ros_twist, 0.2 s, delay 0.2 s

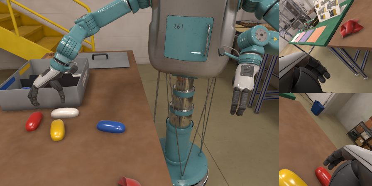R 553 -430 125, 0 0 -100, 67 -74 0, 75, tips 15 2 124, 21 92 126, 4 92 126. L 425 213 172, 0 0 -100, -100 0 0, 34, tips 15 -22 124, 21 -71 125, 4 -71 125. Base. Camera 1025 112 510, -82 -31 -48, -35 94 0

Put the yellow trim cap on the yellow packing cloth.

right_twist: {linear: {x: 0.008, y: 0.014, z: -0.089}, angular: {x: 0.00, y: 0.00, z: 0.00}}
right_gripper: {position: 0.075}
right_thumb: {thumb_x: 0.000, thumb_y: 0.000, thumb_z: 0.000}
right_index: {index_x: 0.000, index_y: 0.000, index_z: 0.000}
right_middle: {middle_x: 0.000, middle_y: 0.000, middle_z: 0.000}
left_twist: {linear: {x: 0.000, y: 0.000, z: 0.000}, angular: {x: 0.00, y: 0.00, z: 0.00}}
left_gripper: {position: 0.034}
left_thumb: {thumb_x: 0.000, thumb_y: 0.000, thumb_z: 0.000}
left_index: {index_x: 0.000, index_y: 0.000, index_z: 0.000}
left_middle: {middle_x: 0.000, middle_y: 0.000, middle_z: 0.000}
cmd_vel: {linear: {x: 0.000, y: 0.000}, angular: {z: 0.00}}
